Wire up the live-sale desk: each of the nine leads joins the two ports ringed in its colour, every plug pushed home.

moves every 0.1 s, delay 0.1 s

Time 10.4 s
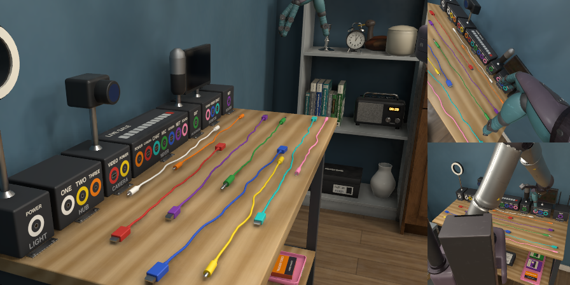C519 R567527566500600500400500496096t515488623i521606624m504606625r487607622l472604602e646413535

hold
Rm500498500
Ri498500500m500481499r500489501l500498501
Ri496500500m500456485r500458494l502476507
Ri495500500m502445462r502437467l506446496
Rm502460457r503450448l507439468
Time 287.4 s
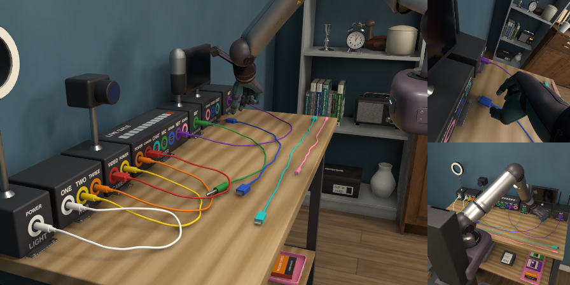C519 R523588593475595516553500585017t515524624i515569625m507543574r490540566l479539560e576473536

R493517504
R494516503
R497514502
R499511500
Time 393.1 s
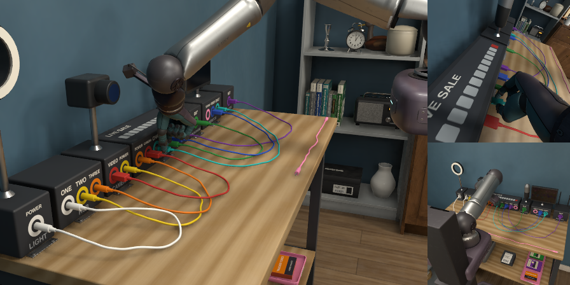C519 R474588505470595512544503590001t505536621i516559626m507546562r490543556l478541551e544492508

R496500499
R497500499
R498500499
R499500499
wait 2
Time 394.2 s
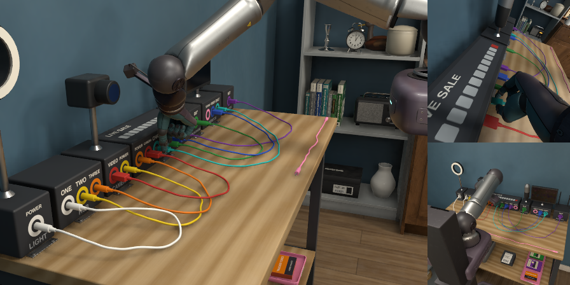C519 R474588505469594512543503590003t505535622i515560626m507546562r490543556l478541551e544492509

R506501498500498499500t504493501i500506499m500500502r500499502l500500501
R513501497501496497500t507493502m500497504r500497503l500499504
R517502496501494496500t507497502m500497506r500498506l500499503
R517502496501494496500t505500502i499500500m499499505r500499504l501498505
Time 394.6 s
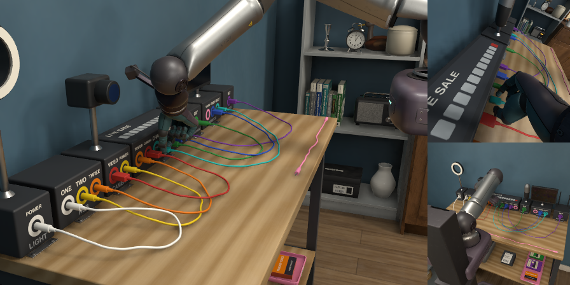C519 R476589504471595511541502591012t510528623i515566626m507544565r490541558l478541553e545491509

R513502497501495498500t503501501i500499500l501500503
Rm500500502r500500502l500500503
Rm500500502r500500502l500500502
Rt501500500m500500502r500500502
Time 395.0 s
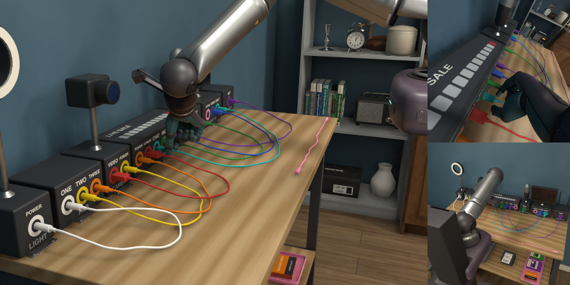C519 R480589503472596511536500593011t514529624i515566626m506543570r490540562l478540557e546489510

Rm500500502r500500502
Rm500500502r500500502l501500501
R501499501t500505500i500494500m500501503r500500502l501499501
hold
Ri500494500
R501499501t500504500i500494500
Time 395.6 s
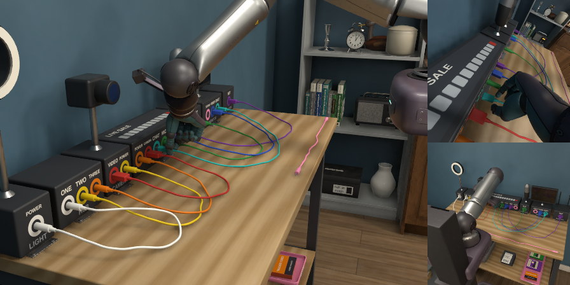C519 R480589503472596511536500593006t515532624i515562626m506544574r490540566l479539560e546489510

Rt500504500i501494500
Rt500504500i501493500
R501499501t501500500i501493499
Rt502508497i502489496m500500499r500500499l500501499
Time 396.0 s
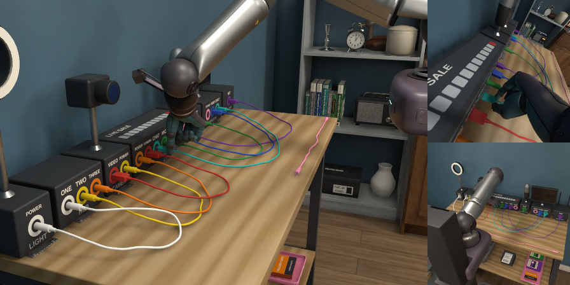C519 R480589503472596511536500593000t514535625i516557627m506544574r490540566l479539560e546489510

R500498500t502516494i503483492m500500497r500500497l501500497
R499498499t503524490i504478488l501500497
R498497497500500500500t504527489i505474487m500500497r500500497l501500497
R497497497t504528487i506472485m500500497r500500497l501500497
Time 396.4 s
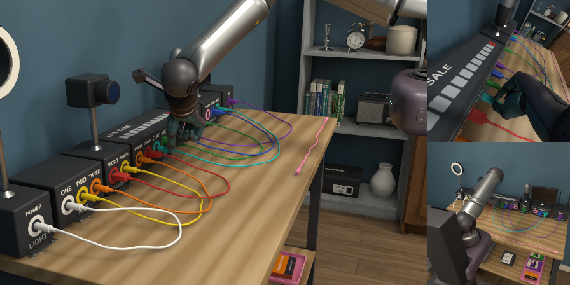C519 R480589503473596511536500593000t514537624i516553625m506544572r490540563l479539557e546489510

Rm500500497
R497499499m500500497r500500497l500500498
R496499501500500500500t504526488m500500497l500500498
R495499501501500500500m500500497r500501497
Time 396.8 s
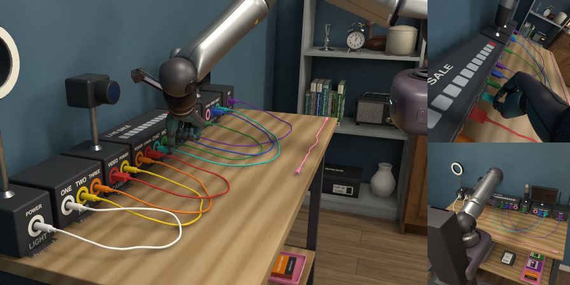C519 R480589502473596511536500593000t514540623i516554626m507544568r490540560l479539554e545489509

R493499502502500500500m500500497l500501498
R492498501503499500500
R490498502501499501500i506470484m500501498r500501499
R489497503497499502500
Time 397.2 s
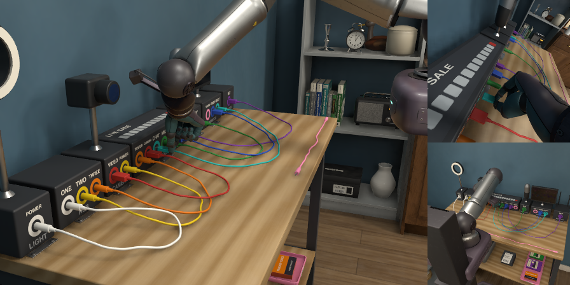C519 R480589503475596513537498593000t513540623i516554626m507544564r490541557l479540552e545490508

R488497503r499501499l500501499
R487497503499499502500
R488498502502499501500
R489498502t505521491i505472487r500502500l500501500
